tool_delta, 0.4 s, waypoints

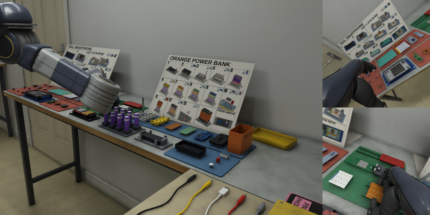R -254 370 1162, -30 93 23, 64 1 77, 23, tips 17 20 107, 17 72 108, 6 45 64, -10 42 57, -22 41 52. L -773 148 1336, 0 100 0, -64 0 -76, 96, tips 15 12 123, 21 -106 124, 4 -106 125, -13 -107 122, -28 -104 102. Base. Camera 385, 1 29 96, 100 -3 0

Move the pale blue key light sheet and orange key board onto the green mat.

R497499506500500500496t500501500i500497499m500500500r500500500l501500500 L500500500 B500500500
